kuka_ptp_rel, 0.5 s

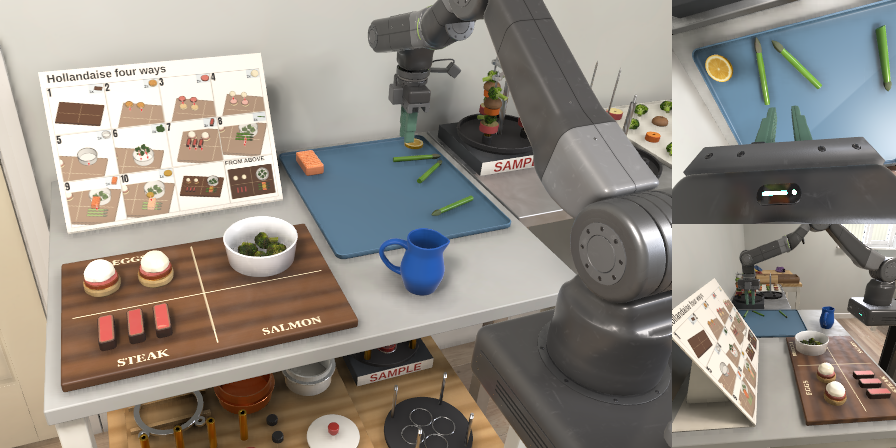R joints -1 68 42 0 70 98, 763 -46 91, 0 0 -100, -99 12 0, 21. Torso joints 517. Base. Camera -384 551 696, 78 -30 -55, -34 -94 3

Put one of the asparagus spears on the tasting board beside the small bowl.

PTP_REL {A1 3.46, A2 6.64, A3 -9.34, A4 0.01, A5 2.68, A6 -3.46}
